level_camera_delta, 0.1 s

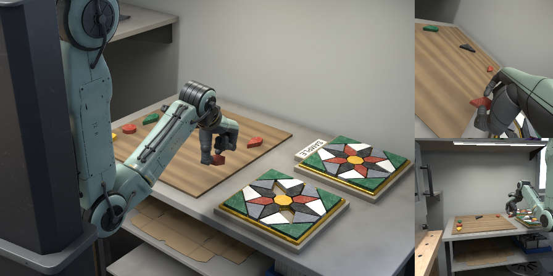R 26 743 1276, 0 100 0, 51 0 86, 15, tips 22 32 130, 24 78 131, 8 53 76, -13 51 67. Base. Camera 821, 0 47 88, 100 -1 0

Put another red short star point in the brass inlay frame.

R519500491500518500485t500509496i501490496m500500500r500500500 B500500500
